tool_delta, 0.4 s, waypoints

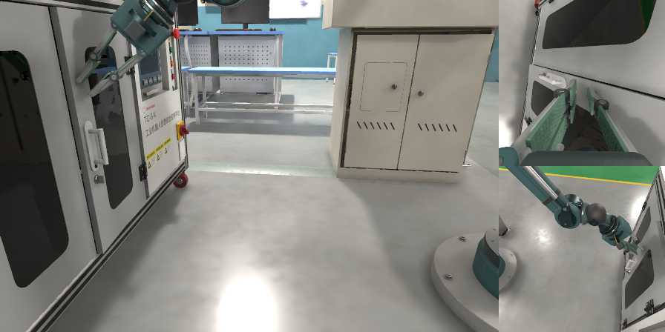R -367 96 804, -72 68 -9, -67 -73 -11, 25. Camera 713, 0 36 93, 100 0 0

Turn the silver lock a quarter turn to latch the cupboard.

R498508509498500497500
